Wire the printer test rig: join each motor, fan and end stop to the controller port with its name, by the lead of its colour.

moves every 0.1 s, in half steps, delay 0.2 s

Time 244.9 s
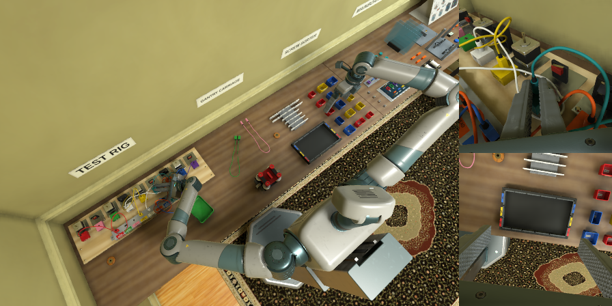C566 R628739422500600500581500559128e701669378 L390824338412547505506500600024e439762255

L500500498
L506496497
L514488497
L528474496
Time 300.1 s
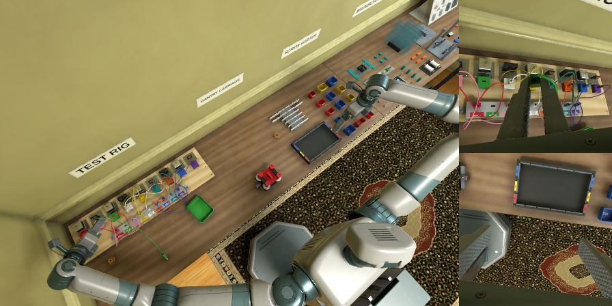C566 R634739395500600500581500559128e706668350 L360757284489573568571458556016e440745209

L492656501476504526500
L492654501478502526500
L492652501478502524500e517554485
L494642500480502522500
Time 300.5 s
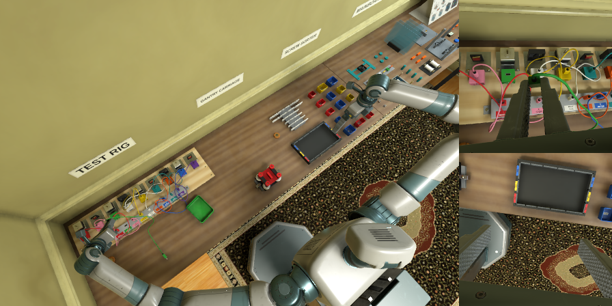C566 R634739395500600500581500559128e706668350 L357784285477579557578480559016e443757204

L494628500483502517500
L498608500489502511500
L500590500
L502566498
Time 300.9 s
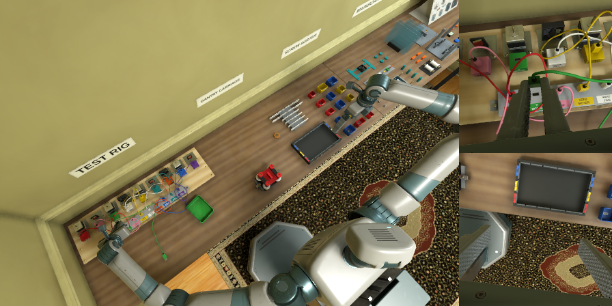C566 R634739394500600500581500559128e706668350 L356807285468582548580496559016e446764203

L502544498
L502522498
hold
hold
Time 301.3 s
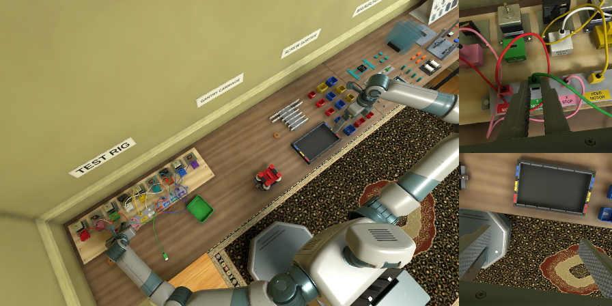C566 R634739395500600500581500559128e706668350 L356821285467582546581500559016e448770204

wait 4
L500498498
hold
hold
L502498500
